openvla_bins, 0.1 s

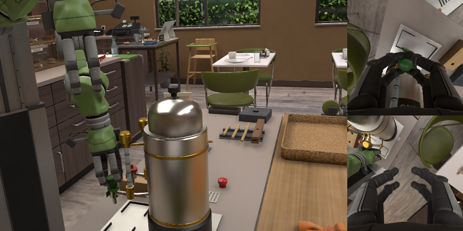R -162 -59 655, 10 95 30, 27 26 -93, 26, tips 18 -21 147, 18 21 147, -18 21 147, -18 -21 147. L -160 167 926, 17 94 28, -6 -28 96, 2, tips 20 8 144, 18 -9 143, -18 -6 143, -18 7 144. Base. Camera 1331, -5 -95 -29

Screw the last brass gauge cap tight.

128 129 128 128 128 128 52 128 128 128 128 128 128 128 128 128 128 128 128 128 128 128 128 128 128 0 128 128 128 127 128 128 128 128 128 128 128 128 128 128 128
